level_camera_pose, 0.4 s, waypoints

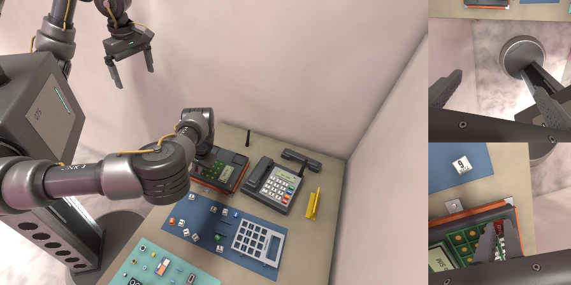R -73 698 548, -15 97 17, -88 -21 43, 13. L -249 360 650, 0 100 0, -62 0 -79, 110. Base. Camera 754, -1 71 70, 100 1 0
R482675387485597517412479543013 L438590412500600500438500421110 B500500500

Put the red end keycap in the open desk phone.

R482674387486598517412480543019
